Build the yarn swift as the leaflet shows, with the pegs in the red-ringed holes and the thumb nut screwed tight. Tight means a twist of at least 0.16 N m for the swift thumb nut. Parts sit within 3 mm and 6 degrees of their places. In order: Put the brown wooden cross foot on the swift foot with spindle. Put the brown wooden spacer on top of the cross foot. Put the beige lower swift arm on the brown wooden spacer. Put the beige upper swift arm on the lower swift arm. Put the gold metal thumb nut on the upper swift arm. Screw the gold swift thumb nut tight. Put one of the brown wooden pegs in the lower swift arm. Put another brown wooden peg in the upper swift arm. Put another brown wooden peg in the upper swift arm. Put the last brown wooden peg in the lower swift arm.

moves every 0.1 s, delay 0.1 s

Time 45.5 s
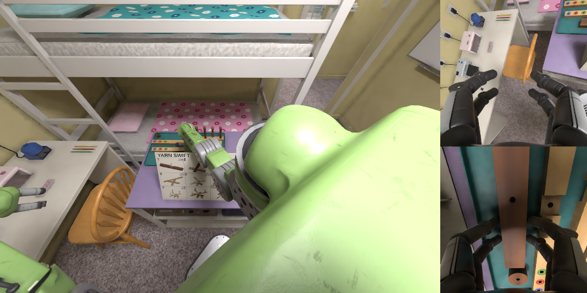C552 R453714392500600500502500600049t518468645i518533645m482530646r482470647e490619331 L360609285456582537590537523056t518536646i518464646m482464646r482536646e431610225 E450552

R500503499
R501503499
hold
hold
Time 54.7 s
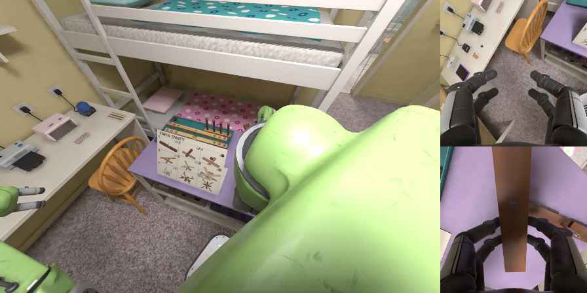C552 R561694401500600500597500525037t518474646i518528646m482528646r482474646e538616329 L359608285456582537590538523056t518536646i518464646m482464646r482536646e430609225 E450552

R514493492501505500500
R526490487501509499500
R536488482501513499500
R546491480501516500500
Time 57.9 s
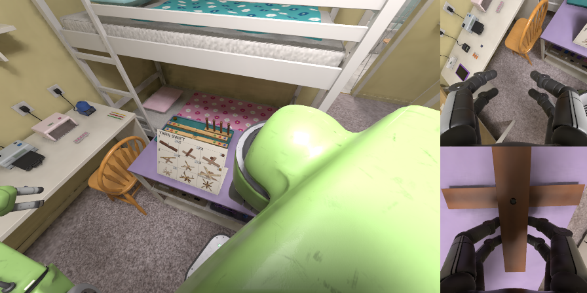C552 R596700389501600500598499482037t518474646i518527646m482528646r482474646e555615327 L359608285456582537590538523056t518536646i518464646m482464646r482536646e430608225 E450552

hold
R500502498
R500505498501499499500
R500506498
R500506499
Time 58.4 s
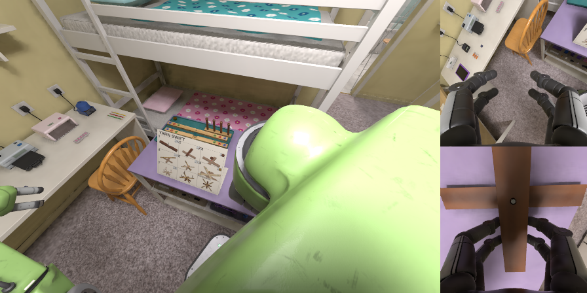C552 R596702389502600501598499483037t518474646i518527646m482528646r482474646e555616326 L359608285456582537590538523056t518536646i518464646m482464646r482536646e430608225 E450552

hold
hold
hold
Ri500463482m500465485r500533487
R500499499e502494503
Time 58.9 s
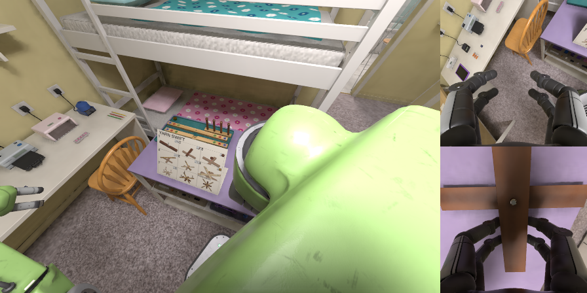C552 R596703389502600501598499483037t518474646i518527646m482528646r482474646e555616327 L359608285456582537590538523056t518536646i518464646m482464646r482536646e430608225 E450552

R500505499
R500511499
R500516498
R501513499
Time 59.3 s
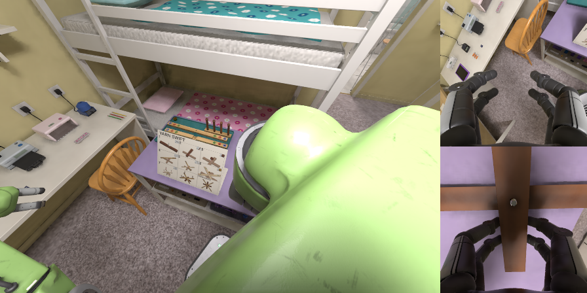C552 R596707389502600501598499483037t518474646i518527646m482527646r482474646e556616328 L359609285456582537590538523056t518536646i518464646m482464646r482536646e430609225 E450552

R501509498
R501503498501499500500 L500499498
R499501499501500500500t500525490m500465485r500535486
R498502500500502500500
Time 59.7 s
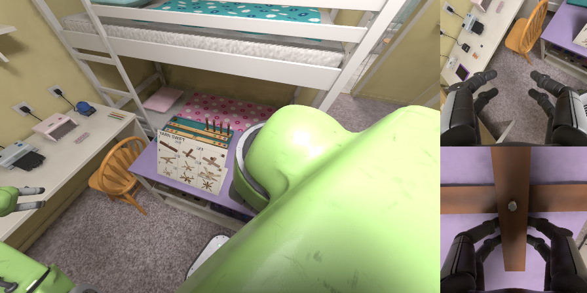C552 R597711389502600501599499483037t518474646i518527645m482527646r482474646e557617329 L359609285456582537590538523056t518536646i518464646m482464646r482536646e430609225 E450552

hold
R499503499500500501500
R500503498500499501500t500526490i500463483m500464485r500536485
Rt500527489i500463483r500537484
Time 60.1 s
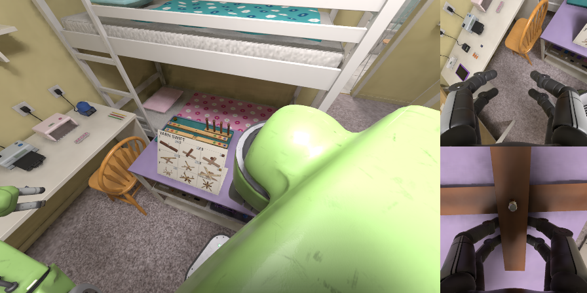C552 R597712390502600501598498482037t518473646i518527645m482527646r482473647e557617330 L359608285456582537590538523056t518536646i518464646m482464646r482536646e430609225 E450552

Ri500462482m500463484r500539483
hold
R499501498
R499499498500500500500
R499497498
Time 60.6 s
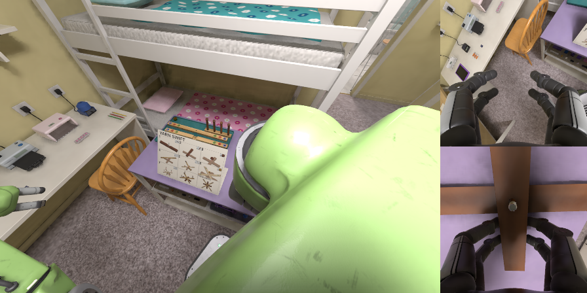C552 R597711390502600502598498482037t518473646i518526645m482527645r482473647e557617330 L360608285456582537590538523056t518536646i518464646m482464646r482536646e430609225 E450552

R500496498
hold
hold
hold
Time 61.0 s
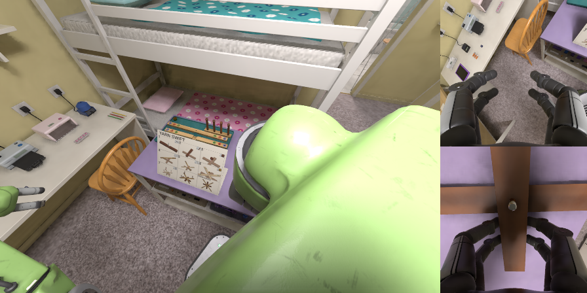C552 R597711389502600501598498482037t518473646i518526645m482527645r482473647e556617329 L359608285456582537590538523056t518536646i518464646m482464646r482536646e430609225 E450552

hold
Ri500463483m500464485r500538483
hold
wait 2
R500500501499500502500
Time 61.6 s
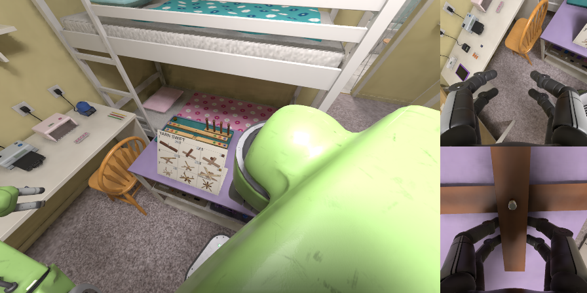C552 R597711389502600501598498482037t518473646i518526645m482527645r482473647e556617329 L359608285456582537590538523056t518536646i518464646m482464646r482536646e430609225 E450552

R501500502498500505500
R502499501499499504500
R502499499
R499500499500501500500
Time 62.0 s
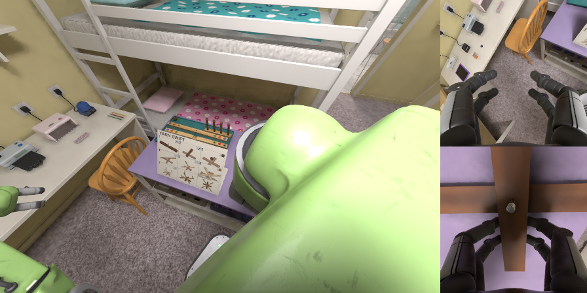C552 R597712389497600499599503483037t518473646i518527645m482527646r482473647e560614333 L359608285456582537590538523056t518536646i518464646m482464646r482536646e430609225 E450552

R497499501500503500500
R498500500501501500500
R500501499501499500500
R501500498
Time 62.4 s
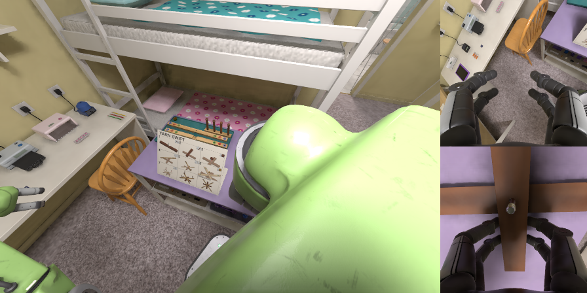C552 R596713390497600499598503482037t518473646i518527645m482527646r482473647e560613334 L359608285456582537590538523056t518536646i518464646m482464646r482536646e430609225 E450552

hold
hold
hold
R501501497
R501503496e501504500
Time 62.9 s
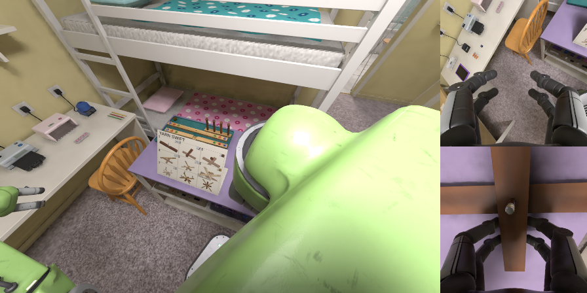C552 R597713390497600499598503482037t518473646i518527645m482527646r482473647e560613334 L359608285456582537590538523056t518536646i518464646m482464646r482536646e430609225 E450552

R500503497e499506498
R498501498e497509498
Re498507499 Le500499501
R500501498
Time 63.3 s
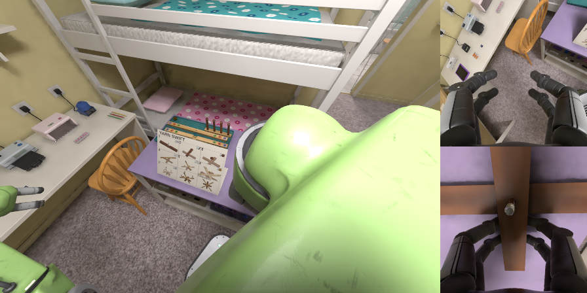C552 R597713390497600499598502482037t518473646i518527645m482527646r482473647e560615333 L359607285456582537590538523056t518536646i518464646m482464646r482536646e430608225 E450552

R501501500
R500501501
R500501500
R500502499
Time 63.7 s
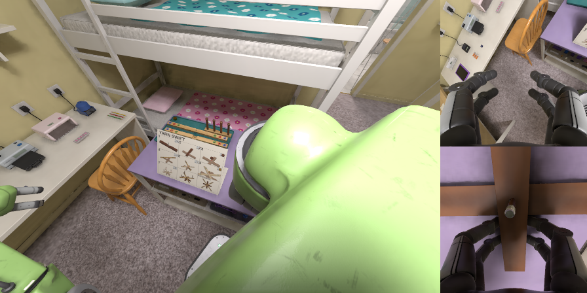C552 R597714390497600499598503482037t518473646i518527645m482527646r482473647e560615334 L359607285456582537590538523056t518536646i518464646m482464646r482536646e430608225 E450552

R500502498
R500502498
hold
hold
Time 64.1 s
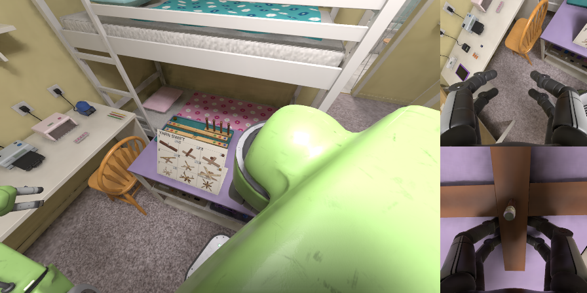C552 R597715390497600499598503482037t518473646i518527645m482527646r482473647e561614335 L359607285456582537590538523056t518536646i518464646m482464646r482536646e430608225 E450552

hold
R498499496500497500500
R497499494500494500500e494510492
R495499493500491500500e492513490
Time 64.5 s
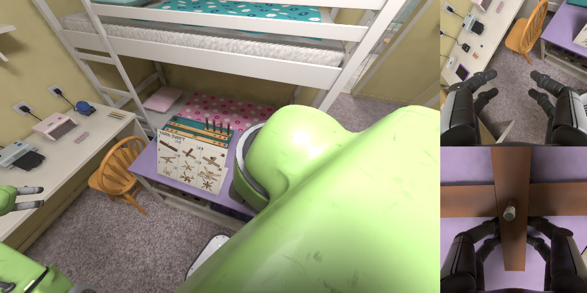C552 R597715389497600499599503485037t518473646i518527645m482527646r482473647e560616333 L359607285456582537590538523056t518536646i518464646m482464646r482536646e430608225 E450552

R494498492500490500500e492513490
R494499492500489500500e492511490
R495499492500489500500i500464484m500465486
R495499493500491500500
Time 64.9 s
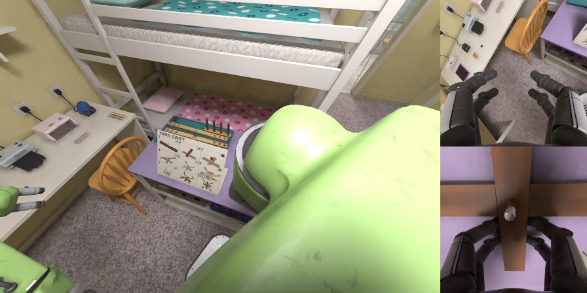C552 R595716387498600499600502497037t518473646i518527645m482527646r482473647e557622329 L359609285456582536590538523056t518536646i518464646m482464646r482536646e430609225 E450552

R496499494500492500500
hold
hold
hold
